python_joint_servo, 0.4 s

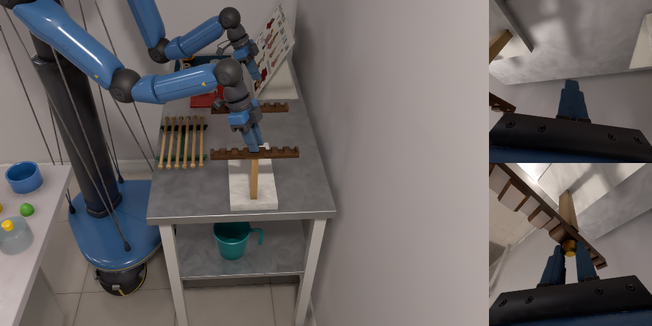R joints -12 41 72 -4 -91 10, 726 -97 244, 38 1 -93, -1 100 0, 21. L joints 10 8 118 2 -100 -4, 542 290 216, 45 5 -89, -10 100 0, 0. Torso joints 744. Base. Camera 1102 -927 989, -33 67 -67, 89 45 1
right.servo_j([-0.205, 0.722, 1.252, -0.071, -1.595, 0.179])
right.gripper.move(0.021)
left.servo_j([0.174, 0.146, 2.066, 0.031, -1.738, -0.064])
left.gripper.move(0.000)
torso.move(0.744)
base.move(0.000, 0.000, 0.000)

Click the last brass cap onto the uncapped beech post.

right.servo_j([-0.205, 0.721, 1.235, -0.070, -1.578, 0.181])
right.gripper.move(0.000)
left.servo_j([0.173, 0.148, 2.062, 0.030, -1.737, -0.063])
